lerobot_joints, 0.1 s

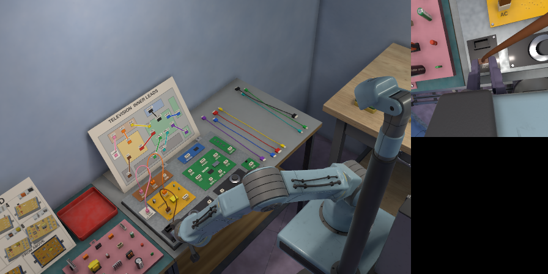R joints -78 53 -28 105 -70 18 122, 448 437 52, 65 0 -76, 0 -100 0, 15. Torso joints 573. Base. Camera -267 877 1343, 53 -46 -71, -71 -70 -7
{"j1.pos": -78.1, "j2.pos": 52.8, "j3.pos": -27.5, "j4.pos": 104.6, "j5.pos": -70.2, "j6.pos": 18.4, "j7.pos": 121.9, "grip.pos": 21, "t1.pos": 572.8, "forward.pos": 0.0, "left.pos": 0.0, "turn_left.pos": 0.0}

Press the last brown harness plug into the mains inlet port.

{"j1.pos": -78.0, "j2.pos": 52.7, "j3.pos": -27.4, "j4.pos": 104.6, "j5.pos": -70.1, "j6.pos": 18.4, "j7.pos": 121.7, "grip.pos": 0, "t1.pos": 572.8, "forward.pos": 0.0, "left.pos": 0.0, "turn_left.pos": 0.0}
